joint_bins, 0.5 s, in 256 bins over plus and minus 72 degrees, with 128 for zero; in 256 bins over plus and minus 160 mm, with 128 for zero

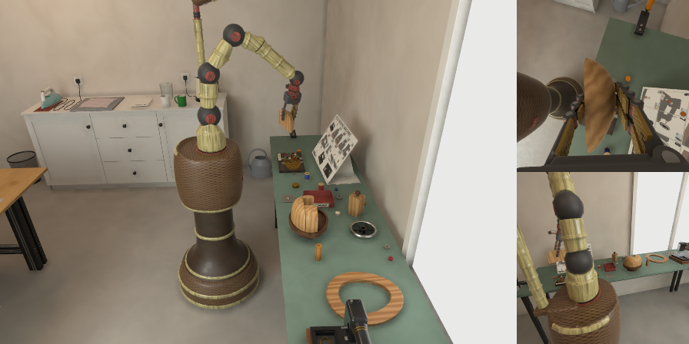R joints -19 5 23 104 28 55 66, 455 260 295, -17 34 -93, 90 43 -1, 49. Torso joints 265. Base. Camera 467 -1880 1083, -8 87 -48, 100 8 -3

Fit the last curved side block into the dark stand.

128 128 128 128 128 128 128 74 128 142 67 122
